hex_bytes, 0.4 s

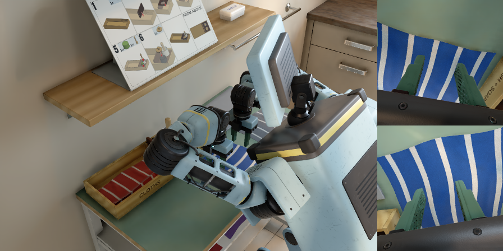R 162 965 1154, -1 100 0, 79 1 -61, 45. L 60 965 1023, 0 100 1, -80 -1 60, 45. Base. Camera 1052, -2 61 79, 100 4 0

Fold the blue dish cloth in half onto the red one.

80080080080080080098480080080080080080097D7E66B4803
